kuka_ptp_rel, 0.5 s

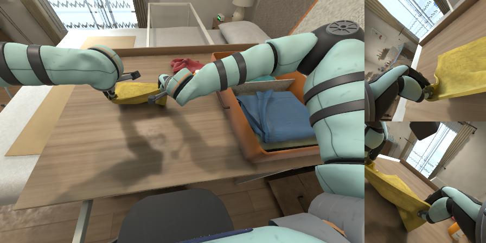R joints 107 47 -93 117 58 -77 132, 538 6 86, 25 24 -94, 95 10 28, 1, tips 13 34 104, 18 47 106, 3 48 105. L joints 108 60 -91 115 104 -118 153, 528 190 95, 2 10 -99, -80 -59 -7, 1, tips 12 -33 104, 18 -48 105, 4 -47 104. Torso joints 191. Base. Head -9 46. Camera 171 -12 429, 54 -10 -84, -15 -99 3

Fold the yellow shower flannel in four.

R: PTP_REL {A1 -4.85, A2 -3.73, A3 -3.53, A4 11.44, A5 -5.82, A6 -16.63, A7 17.03}
R: GRIP(0.0)
L: PTP_REL {A1 -1.78, A2 0.76, A3 -4.62, A4 12.93, A5 -0.49, A6 -0.79, A7 10.14}
L: GRIP(0.0)
SET_torso({t1 1.6})
